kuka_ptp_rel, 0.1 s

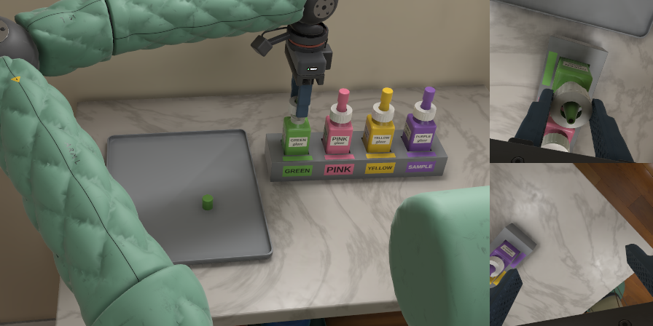R joints 118 46 -96 98 -69 101 -107, 760 -236 281, 0 0 -100, -34 -94 0, 110. L joints 115 45 -104 107 108 -88 164, 736 184 149, 0 0 -100, 97 24 0, 39. Torso joints 504. Camera -261 214 829, 77 5 -64, 10 -99 4

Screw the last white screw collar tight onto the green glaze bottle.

L: PTP_REL {A1 0.21, A2 -0.13, A3 -0.76, A4 -0.02, A5 0.08, A6 0.52, A7 -1.64}
L: GRIP(32.7)
